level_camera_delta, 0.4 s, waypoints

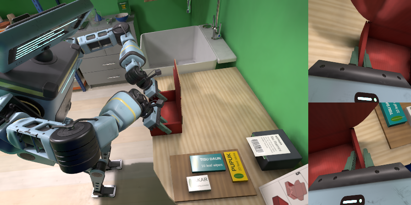R -23 620 464, 61 78 -16, -7 -14 -99, 24. L -32 631 674, 59 80 1, 4 -1 -100, 9. Base. Camera 1460, -10 69 71, 99 14 0

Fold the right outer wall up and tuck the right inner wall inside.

R501505499497501501490 L500502498499500499497 B500500500
